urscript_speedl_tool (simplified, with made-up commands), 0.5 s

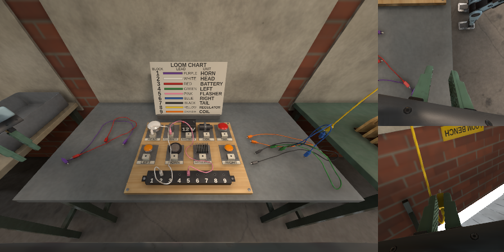R 554 -242 297, -49 -7 87, -87 -1 -49, 11. L -468 309 206, 29 95 -7, -26 1 -96, 28. Base. Head 0 45. Camera 543, 0 70 71, 100 0 0

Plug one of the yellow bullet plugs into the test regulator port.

right: speedl(in_tool([0.000, 0.000, 0.000, 0.00, 0.00, 0.00]), a=5)
right: rq_move(254)
left: speedl(in_tool([0.000, 0.000, 0.000, 0.00, 0.00, 0.00]), a=5)
left: rq_move(190)
set_base([0.000, 0.000, 0.000])
set_head([0.00, 0.00])
